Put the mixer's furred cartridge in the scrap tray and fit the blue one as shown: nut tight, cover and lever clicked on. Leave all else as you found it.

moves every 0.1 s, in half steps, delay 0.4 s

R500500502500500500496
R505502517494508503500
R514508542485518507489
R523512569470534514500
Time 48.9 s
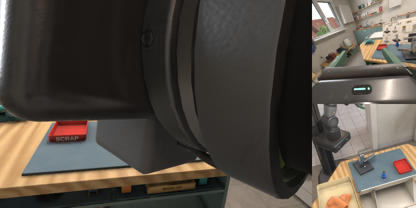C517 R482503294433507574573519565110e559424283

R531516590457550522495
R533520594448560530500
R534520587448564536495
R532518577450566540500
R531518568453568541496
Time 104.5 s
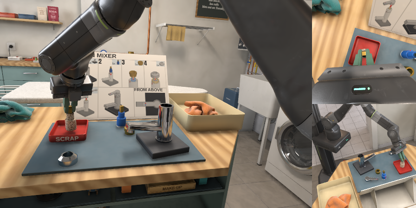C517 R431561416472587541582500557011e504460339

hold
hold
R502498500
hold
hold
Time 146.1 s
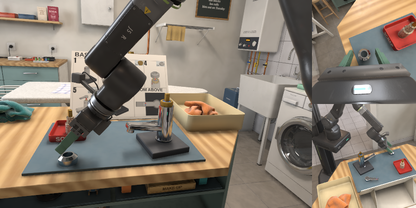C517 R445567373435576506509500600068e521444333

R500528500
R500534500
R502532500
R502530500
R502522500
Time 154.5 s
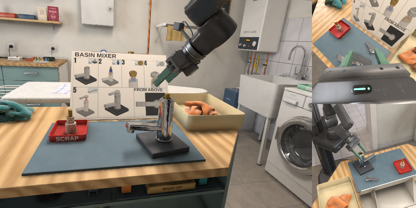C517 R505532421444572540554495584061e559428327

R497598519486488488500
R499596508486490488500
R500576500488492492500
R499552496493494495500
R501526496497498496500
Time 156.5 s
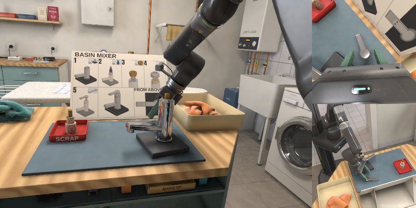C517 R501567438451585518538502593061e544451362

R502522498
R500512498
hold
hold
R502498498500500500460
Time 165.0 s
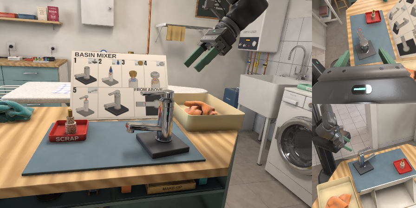C517 R526517406435575490485501599090e567428330

hold
hold
hold
hold
hold
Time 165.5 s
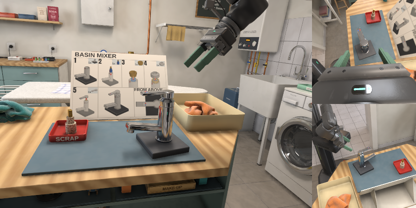C517 R526517406435575490485501599090e567428330

done
